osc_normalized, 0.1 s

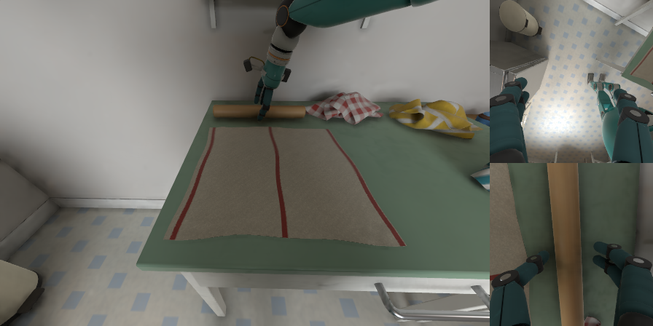R 667 -246 833, 28 14 -95, 91 -34 22, 67, tips 0 -42 146, 12 41 146, -12 41 146. L 401 441 1219, 0 0 -100, 1 -100 0, 126, tips 0 75 145, 12 -74 147, -12 -74 147. Base. Head -19 41. Camera 188 -27 1052, 71 -24 -66, -32 -95 0

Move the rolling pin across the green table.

[0.001, -0.004, -0.015, 0.001, 0.010, 0.000, -0.05, 0.000, 0.000, 0.000, 0.000, 0.000, 0.000, 0.000, 0.000, 0.000, 0.000, 0.000, 0.000, 0.000, 0.000, 0.000, -1.00, 0.000, 0.000, 0.000, 0.000, 0.000, 0.000, 0.000, 0.000, 0.000, 0.000, 0.000, 0.000, 0.000, 0.000]
